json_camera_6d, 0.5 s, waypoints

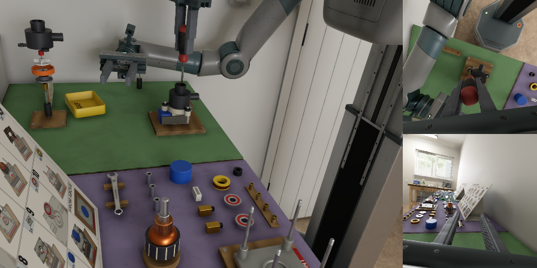R -217 -139 897, 5 49 -87, -99 -6 -9, 50. L -48 -239 978, -10 87 48, 69 40 -60, 29. Base. Camera 484, 10 -87 -48
{"right": {"position": [-0.217, -0.139, 0.897], "rotation": [0.096, -0.871, -0.482, -0.994, -0.061, -0.088], "gripper": 0.050}, "left": {"position": [-0.048, -0.239, 0.978], "rotation": [0.712, -0.273, 0.646, 0.695, 0.403, -0.596], "gripper": 0.029}, "base": [0.000, 0.000, 0.000]}

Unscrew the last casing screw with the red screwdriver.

{"right": {"position": [-0.217, -0.139, 0.897], "rotation": [0.097, -0.871, -0.482, -0.994, -0.062, -0.089], "gripper": 0.050}, "left": {"position": [-0.049, -0.234, 0.983], "rotation": [0.954, 0.221, -0.202, -0.282, 0.436, -0.854], "gripper": 0.001}, "base": [0.000, 0.000, 0.000]}
